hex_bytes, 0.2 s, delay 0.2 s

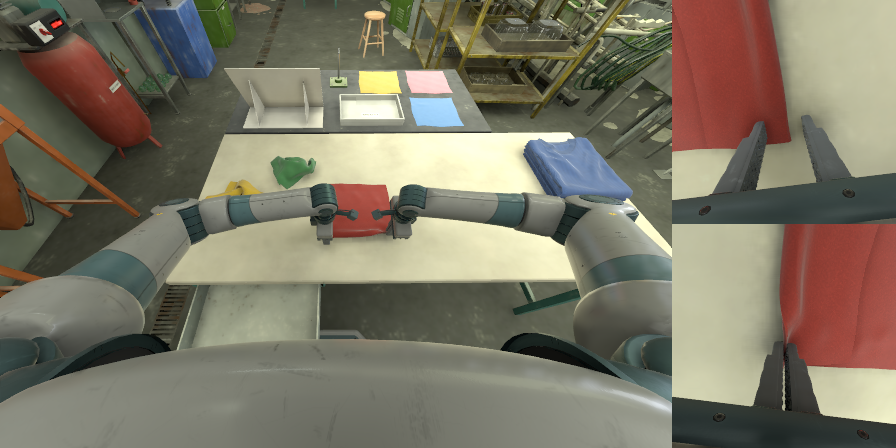R 198 716 414, 0 98 21, -1 -21 98, 4. L -35 722 401, 0 99 14, 0 14 -99, 45. Base. Head 0 58. Camera 1558, 0 85 53, 100 0 0

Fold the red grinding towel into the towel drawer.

800800800800800800FFF8077D580583580280FC7E800800800800800
